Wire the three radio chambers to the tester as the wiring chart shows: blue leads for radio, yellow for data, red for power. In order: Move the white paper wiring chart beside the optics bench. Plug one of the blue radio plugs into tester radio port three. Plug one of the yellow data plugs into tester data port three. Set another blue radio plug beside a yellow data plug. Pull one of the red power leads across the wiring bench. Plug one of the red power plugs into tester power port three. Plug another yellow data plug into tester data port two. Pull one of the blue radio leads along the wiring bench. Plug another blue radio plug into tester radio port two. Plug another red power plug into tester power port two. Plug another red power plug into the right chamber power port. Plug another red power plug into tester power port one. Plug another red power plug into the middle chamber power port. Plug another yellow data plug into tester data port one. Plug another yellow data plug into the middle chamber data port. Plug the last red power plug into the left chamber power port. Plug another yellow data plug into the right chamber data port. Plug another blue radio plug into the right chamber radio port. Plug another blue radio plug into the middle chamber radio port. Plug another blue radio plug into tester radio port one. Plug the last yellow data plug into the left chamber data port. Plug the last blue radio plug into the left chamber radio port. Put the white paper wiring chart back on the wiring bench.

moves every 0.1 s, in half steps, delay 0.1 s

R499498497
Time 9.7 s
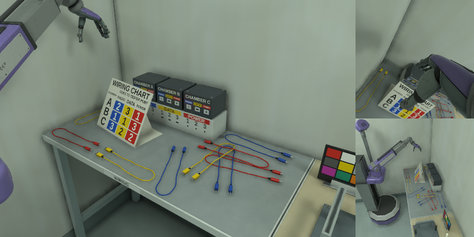C527 R404563574500600500571500570093t515490622i521603619m504605623r487605619l472601598e381523529

R499494497
R499482497e500484500
R502466497e500468500
R502450497e500452500
R501440498e501444503
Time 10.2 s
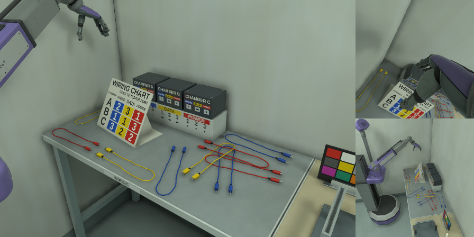C527 R404559574500600500571500570093t515490622i521603619m504605623r487605619l472601598e381518529

R499440497e499444502
R499450497e499452502
R500454496e500456500
R501450498e499452502
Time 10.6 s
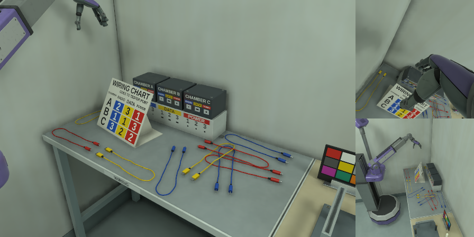C527 R404548574500600500571500570093t515490622i521603619m504605623r487605619l472601598e381507529

R501450498e499452502
R499454497e499456502
R500458496e498458499
R500464496e498464499
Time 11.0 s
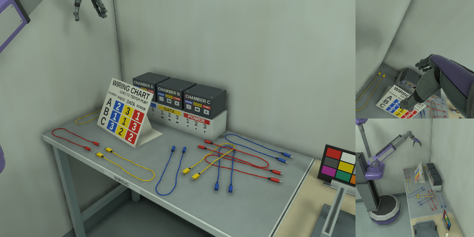C527 R404539574500600500571500570093t515490622i521603619m504605623r487605619l472601598e381499529

R502476497
hold
hold
hold
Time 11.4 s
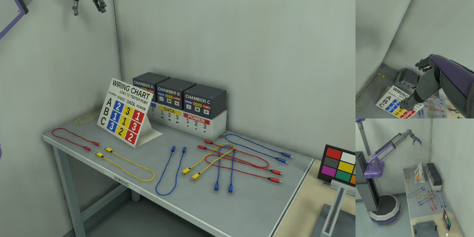C527 R404536574500600500571500570093t515490622i521603619m504605623r487605619l472601598e381496529

hold
hold
R504516493499500502500
R509538489498500503500
R517568485494500506500
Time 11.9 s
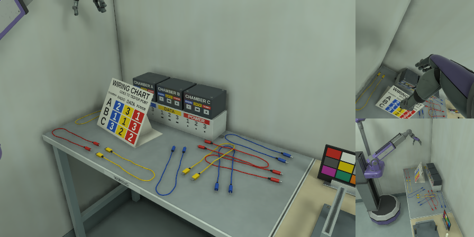C527 R404538573499600499571501570093t515490622i521603619m504605623r487605619l472601598e382498529

R523588482492500509500
R524598480491500511500
R523598479492500509500
R518580483493500507500
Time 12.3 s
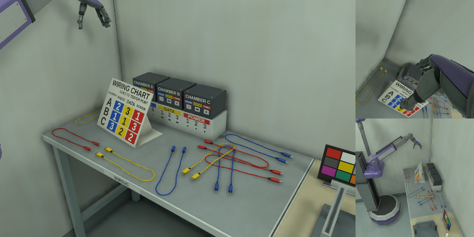C527 R408555570493600494571509570093t515490622i521603619m504605623r487605619l472601598e388512528

R516558486494500506500
R508530491
hold
hold
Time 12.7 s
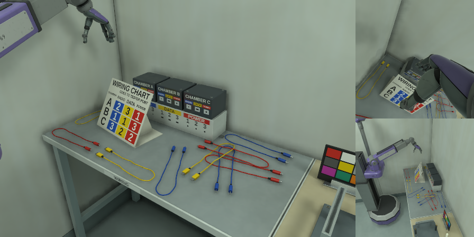C527 R410566568490599491570514570093t515490622i521603619m504605623r487605619l472601598e391519527

hold
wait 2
R500494496
R501494494
hold
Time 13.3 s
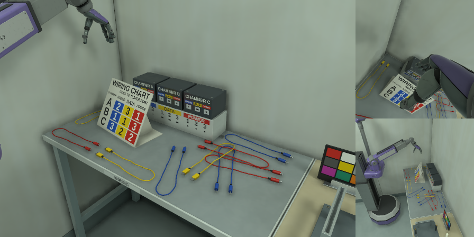C527 R410565568490599491570513570093t515490622i521603619m504605623r487605619l472601598e391518527

hold
R501498498
hold
B504498500
B514491500
B527483500
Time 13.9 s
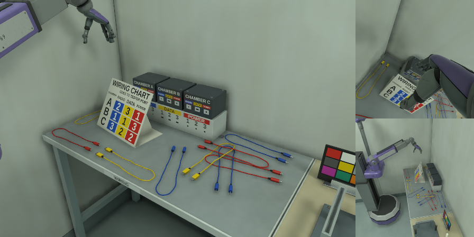C527 R411565568491599491570513570093t515490622i521603619m504605623r487605619l472601598e393518528

B537477500
B539476500
B533480500
B520488500
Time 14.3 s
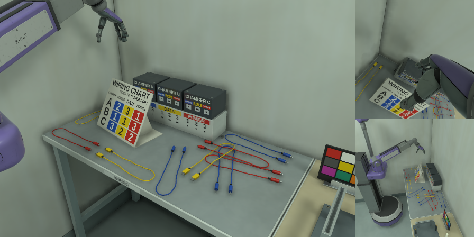C527 R429565572490599491570514570093t515490622i521603619m504605623r487605619l472601598e410518532

hold
hold
hold
hold
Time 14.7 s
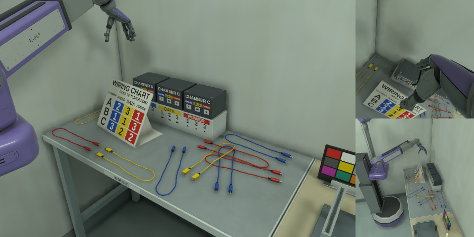C527 R432565573490599491570513570093t515490622i521603619m504605623r487605619l472601598e412518532

hold
hold
hold
hold
Rr500499500
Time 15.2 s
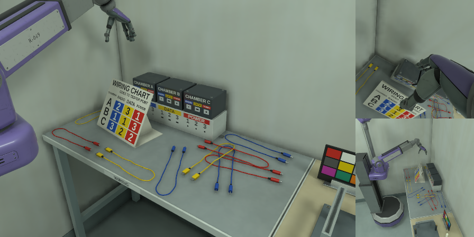C527 R432565573490599491570513570093t515490622i521603619m504605623r487605619l472601598e412518532

Ri501500500m501500500r500482503l500494503
Ri502500500m502500500r501452496l501474507
Ri502500500r502439475l507445495
Rr503450462l509442475
Rr503474464l507463469
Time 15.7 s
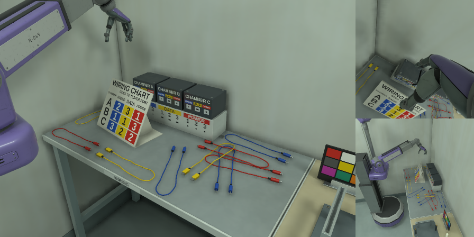C527 R432565573490599491570513570093t515490622i523603619m506605623r489540599l478547596e412518532

Rr501491481
Rr501499494l502497493
R502502497t500502500i500499501m500498500r500499497l502498494
R508520491498500503500t500505500i500496502m500495500
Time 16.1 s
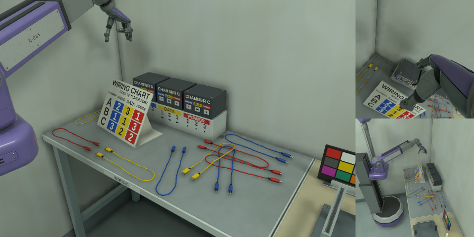C527 R432565573490599491570513570093t515490622i523603619m506605623r491532580l480534575e412518532

R517542485494500506500t500508500i500493502m500492500
R527572477490500508500t500510500i500491503m500490500r500500499
R534594469488498511500t500511500i500490502m500489500l501500500
R537608467487498513500t500511500i500491502m500489500
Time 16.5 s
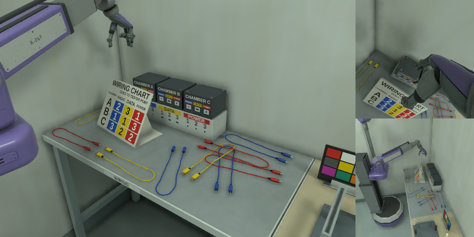C527 R436575570486598486569519569080t515500622i523595622m506595623r491531578l481532570e418528532

R537608467487498513500t500511500i500491501m500489500
R531598472487500513500t500509500i500491500m501489500
R524584477488500511500t500506500i500490500m501489500
R517562485490500508500t500505500i500490500m500495500
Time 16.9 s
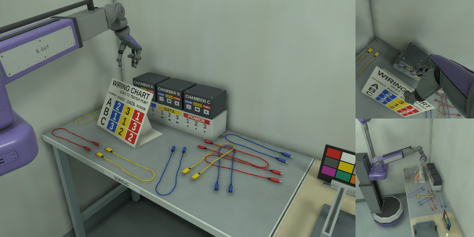C527 R442596564477595478566532568054t515513622i523582623m506581623r491531578l482532570e427543531

R511544490494500506500t500505500i500495500m500495500
R506524494496500502500t500506500i500495500m500496500
R503512495t500499500m500497500
R502504497t501509498i500491499m500492498r500499497l501500498
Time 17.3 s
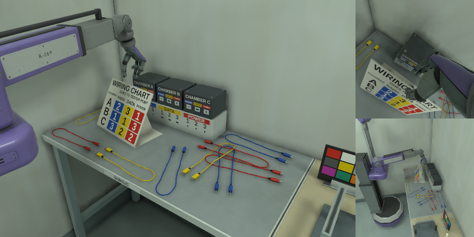C527 R444604563474593473565537566040t515519622i523573623m506573623r491531578l482532570e430548532

R499502497500500500500t500499500i500499500m500499500r500500499l501500500
Rt499501500
R499498497t499500501r500500501
Rl500500501
